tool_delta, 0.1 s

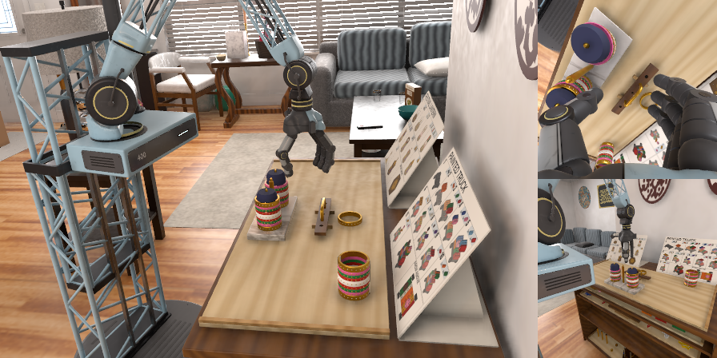R 67 553 1351, 0 100 0, 92 0 39, 82, tips 0 -54 176, 30 51 178, 0 52 178, -30 51 178. Base. Camera 723, -3 40 92, 100 7 0

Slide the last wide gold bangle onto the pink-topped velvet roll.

R458534514500500476499t500500500i500500500r500500500 B500500500
